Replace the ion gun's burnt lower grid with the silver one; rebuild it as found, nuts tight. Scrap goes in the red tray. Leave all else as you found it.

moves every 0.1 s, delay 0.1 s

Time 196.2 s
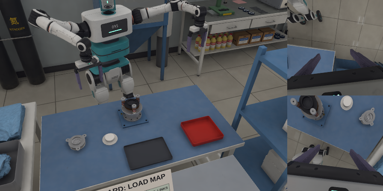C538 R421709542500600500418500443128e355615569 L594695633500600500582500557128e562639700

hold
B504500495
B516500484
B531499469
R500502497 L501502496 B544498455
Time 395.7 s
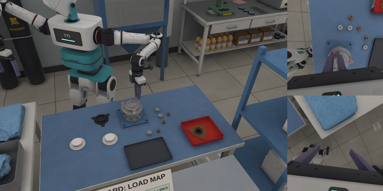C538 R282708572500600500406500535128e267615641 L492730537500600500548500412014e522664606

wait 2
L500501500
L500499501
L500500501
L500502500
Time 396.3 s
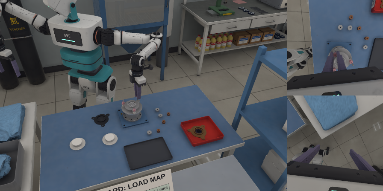C538 R282709571500600500406500535128e267616641 L492730537500600500548500412014e522664606

L500503500
L500504500
L500505500
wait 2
L500502500
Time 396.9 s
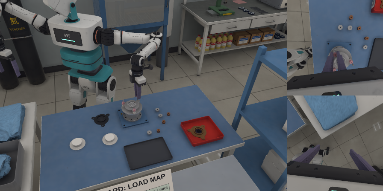C538 R282709572500600500406500535128e267615641 L492730537500600499548499412014e522664606

L499499500
L499500500
L499502500
L500503500
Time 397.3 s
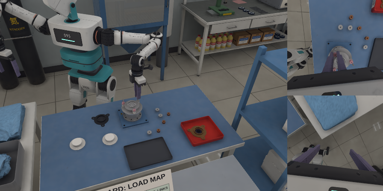C538 R282708572500600500406500535128e267616641 L492730537500600500548500412014e522664606

L500503500
hold
hold
hold
L500505500
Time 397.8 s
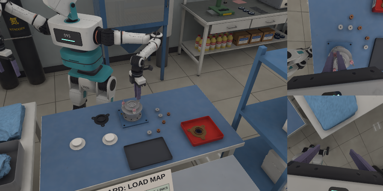C538 R282708572500600500406500535128e267616641 L492731537500600500548500412014e522664606

L500509500e500504501
L500511500
L500510500
L500508500
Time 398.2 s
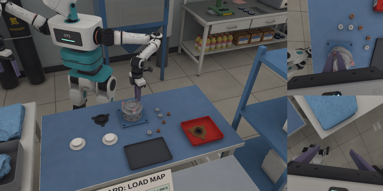C538 R282708572500600500406500535128e267616641 L492735537500600500548500412014e522665606

L500506500
hold
L500501500
hold
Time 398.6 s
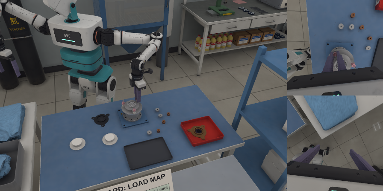C538 R282708572500600500406500535128e267616641 L492737537500600500548500412014e522664606

hold
L500501500500500500540
L500501500500500500540
L500501500500500500540
L500501500500500500540
L500501500500500500540
L501500500500500500537
hold
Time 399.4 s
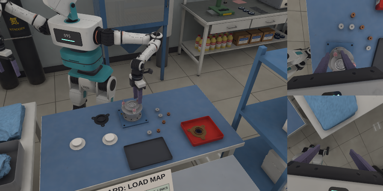C538 R282708572500600500406500535128e267616641 L492737537500600500548500412054e522664606

L500500500
hold
hold
L500490500
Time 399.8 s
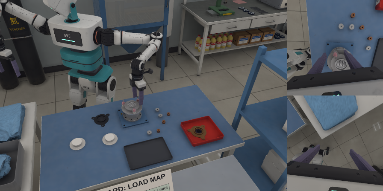C538 R282708572500600500406500535128e267616641 L492737537500600500548500412074e522664606

L500472500
L492465498500502500500
L477471493500507500500
L464482489501511500500
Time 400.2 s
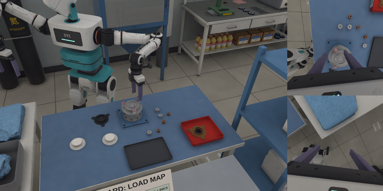C538 R282708572500600500406500535128e267616641 L488724536500600499544500410074e522663603

L456493487501512500500
L453499486500512500500
L453500486500512500500
L453500486500512500500
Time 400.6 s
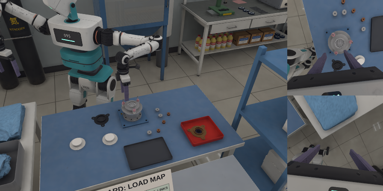C538 R282708572500600500406500535128e267616641 L468722529501600500527500404074e519660583

L453500486500512501500
L453503486500511501500
L454507486500511501500
L458516488500512501500e476496463
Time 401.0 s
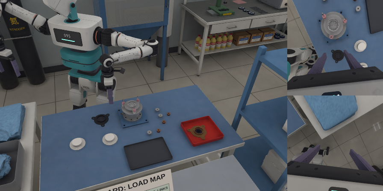C538 R282708572500600500406500535128e267616641 L447724523501600501509501400074e510658563

L465528489499512501500e477498470
L475538492499512500500
L484544495499512500500
L490547497500511501500
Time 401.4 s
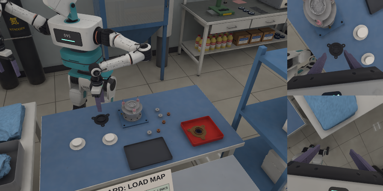C538 R282709572500600500406500535128e267616641 L435739520501600500491500400074e501660551

L496546498500511501500
L499537499499509501500
L500523500
L500511500
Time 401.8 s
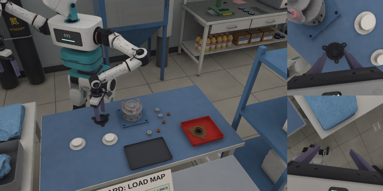C538 R282708571500600500406500535128e267616641 L433756519500600500479500402074e498664548

L500505500
L500502500
hold
L500500500
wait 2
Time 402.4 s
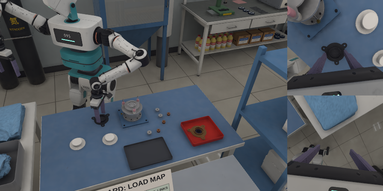C538 R282708572500600500406500535128e267616641 L433757519500600500479500402074e498665548

L500504500
L500508501500499500500
L500509501
L500508500
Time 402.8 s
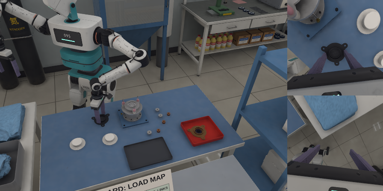C538 R282708572500600500406500535128e267616641 L433760519500600500480500402074e498666548

L500506499
L500503499
L500501500
hold
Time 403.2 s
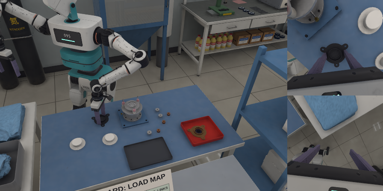C538 R282708572500600500406500535128e267616641 L433761519500600500480500402074e497666548

hold
L500500500500500500460
L500500500500500500460
L500500500500500500460
hold
L500500500500500500460
L500500500500500500490
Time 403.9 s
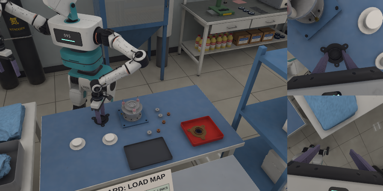C538 R282708572500600500406500535128e267616641 L433761519500600500480500402056e497666548

L500496500500500500490e499496499
L500489500500500500490e502493501
L500475500e504490503
L501459500
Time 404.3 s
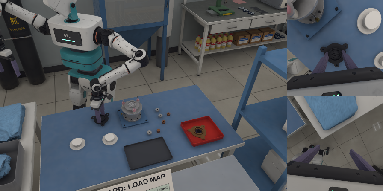C538 R282708571500600500406500535128e267616641 L433758519500600500480500402056e498664548

L503450501
L506448501
L510448501
L516450502
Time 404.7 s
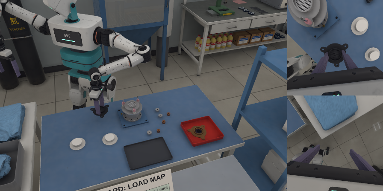C538 R282708572500600500406500535128e267616641 L435736519500600499480499402056e503658553

L526458504
L538471506
L547484506
L551494506
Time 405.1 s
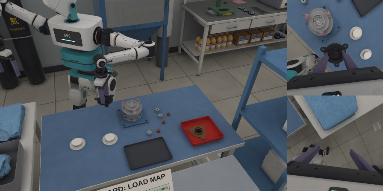C538 R282709572500600500406500535128e267616641 L449720521499600500480499402056e512658567

L552500507
L553501508
L551504507e511510539
L546510506e508511534
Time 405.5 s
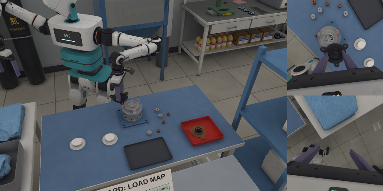C538 R282708572500600500406500535128e267616641 L472719525499600500480500402056e520661585

L533513504e504507522
L515513502e502501511
L503510501
L499505500
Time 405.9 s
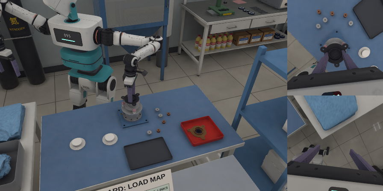C538 R282708571500600500406500535128e267616641 L483725527500600500480500402056e521663592

L499502499
hold
L500500500
hold
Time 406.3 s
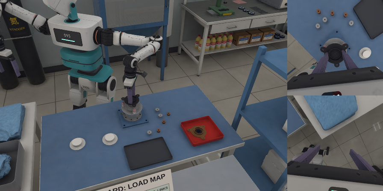C538 R282708572500600500406500535128e267616641 L483726526500600500480500402056e521663591

hold
L500501500
L500502500
L500504500
L500506500
L501506500
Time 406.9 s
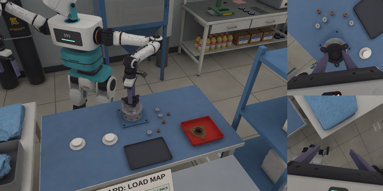C538 R282708572500600500406500535128e267616641 L483727526500600500480500402056e521663592

L500505500
L500506500500499500500
L500506500
hold
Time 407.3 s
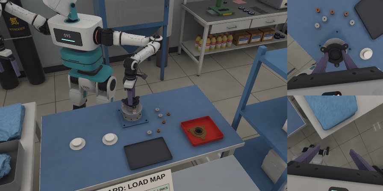C538 R282708572500600500406500535128e267616641 L483730526500600500480500402056e521663592

hold
hold
L500503500
L500506500
L500507500
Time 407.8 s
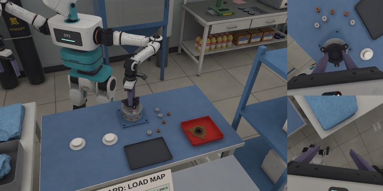C538 R282708572500600500406500535128e267616641 L483731526500600500480500402056e521662592

L500506500
hold
hold
hold
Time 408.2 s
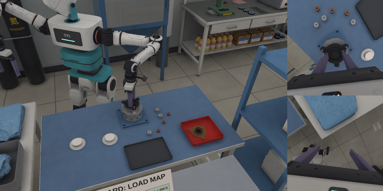C538 R282708572500600500406500535128e267616641 L483733526500600500480500402056e521662592

hold
L500501500500500500511
hold
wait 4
L500495501
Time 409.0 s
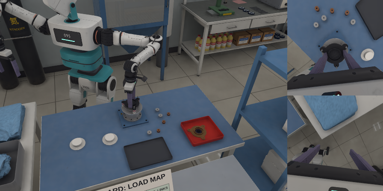C538 R282709572500600500406500535128e267616641 L483733526500600500480500402067e521662591

L500484501
L510477500
L528476501
L543483503e502507520
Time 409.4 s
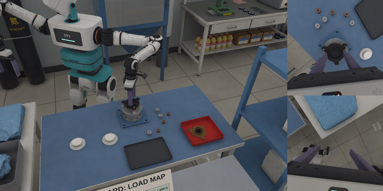C538 R282709572500600500406500535128e267616641 L487726526500600500480500402067e521663595

L551493504
L554499504
L554500503
L554501503e500502509
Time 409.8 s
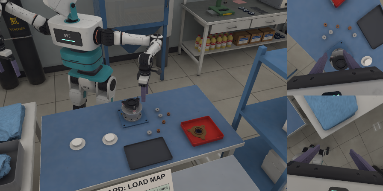C538 R282708572500600500406500535128e267616641 L509722528499600500480500402067e522664602

L555502503e500502504
L552510503e500500502
L546524503e500500500
L536537502e500501498
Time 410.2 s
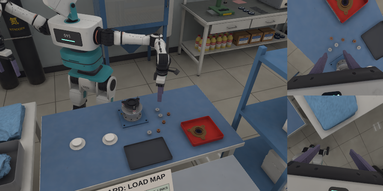C538 R282708571500600500406500535128e267616641 L532726530499600500481500402067e522665604

L525546501e500502496
L515551501e500503494
L507551500e499506494
L503541499
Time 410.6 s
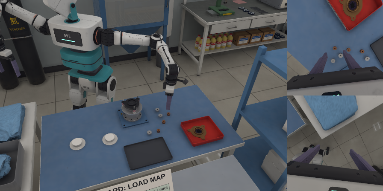C538 R282708572500600500406500535128e267616641 L542746531499600501480500402067e521666601

L501525500
L500512500
L500505500
L500502500
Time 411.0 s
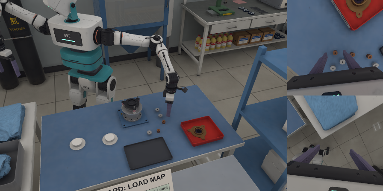C538 R282708572500600500406500535128e267616641 L543756531500600500480500402067e521667599

hold
hold
L499504500500501500471
L499509501
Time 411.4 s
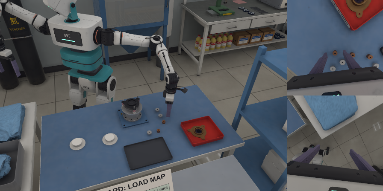C538 R282708572500600500406500535128e267616641 L543757531500600500480500402067e521667599

L500511500500500500500
L500510500
L500507500
L500503500
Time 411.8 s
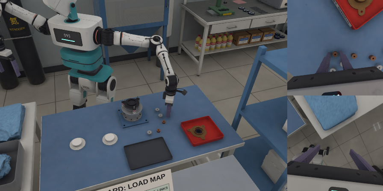C538 R282708572500600500406500535128e267616641 L543761531500600500480500402038e521667598

L500501499
hold
hold
hold
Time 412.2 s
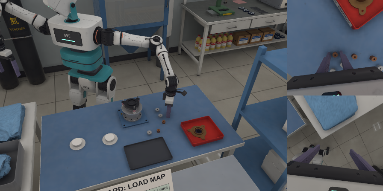C538 R282708572500600500406500535128e267616641 L543762531500600500480500402038e521667597

L500500500500500500462
hold
hold
hold
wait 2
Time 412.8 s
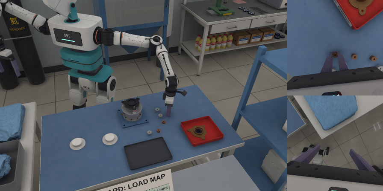C538 R282708572500600500406500535128e267616641 L543762531500600500480500402020e521667597

L500495500
L500488500
L499476501
L498461501
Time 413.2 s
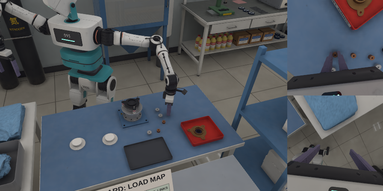C538 R282708571500600500406500535128e267616641 L542756531500600500480500402020e521666600

L496452500e501497510
L493449500e500500509
L489450500
L483452500
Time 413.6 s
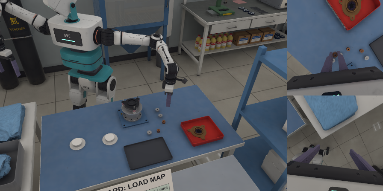C538 R282708571500600500406500535128e267615641 L539734531500600499480499402020e521665604

L473459500
L462469499
L454480499e500501498
L450492499e500503497
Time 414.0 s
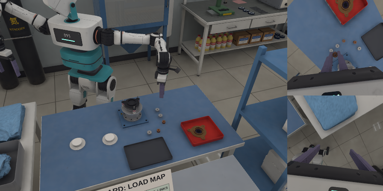C538 R282709572500600500406500535128e267615641 L524720531501600500480500402020e522664605

L448499498e500501494
L447501499e500499491
L447500499e500498488
L447500499e499497482
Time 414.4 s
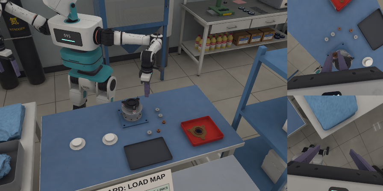C538 R282708572500600500406500535128e267616641 L501719530501600500480500402020e522664601

L447501499e499497480
L448501499e498495476
L450504499e496494473
L455510499e495496473
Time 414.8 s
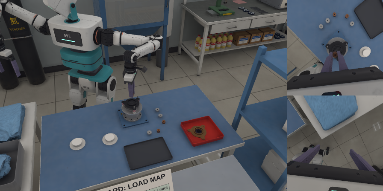C538 R282708572500600500406500535128e267616641 L478720530501600500480500402020e521662590

L468513499
L486513500
L497509500
L501505500
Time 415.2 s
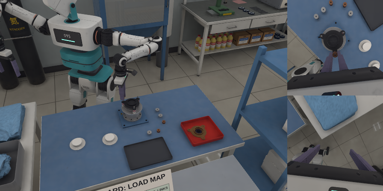C538 R282708572500600500406500535128e267616641 L470726529500600500480500402020e520661585

L501502500
hold
hold
L500501499
L500503499
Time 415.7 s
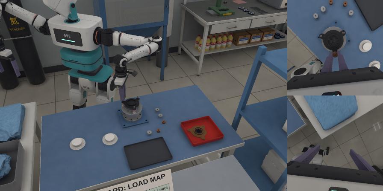C538 R282708572500600500406500535128e267616641 L470726529500600500480500402020e520661585

L500505500
L500506500
L501506500
L501505500
